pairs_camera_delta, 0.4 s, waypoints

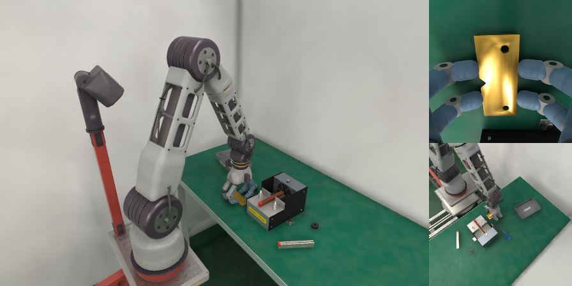R 95 219 1129, 0 89 45, 83 -25 49, 36, tips 18 -28 131, 18 24 130, -18 25 129, -18 -27 130. Base. Camera 715, -3 -89 -46

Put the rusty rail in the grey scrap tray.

position x=-2 y=-43 z=-23 rotation rx=+0.1 ry=+0.0 rz=+0.0 grip=+9 thumb thumb_x=+0 thumb_y=-4 thumb_z=+0 index index_x=+0 index_y=+6 index_z=+1 middle middle_x=+0 middle_y=+5 middle_z=+1 ring ring_x=+0 ring_y=-3 ring_z=+0 | base forward=+0 left=+0 turn_left=+0.0
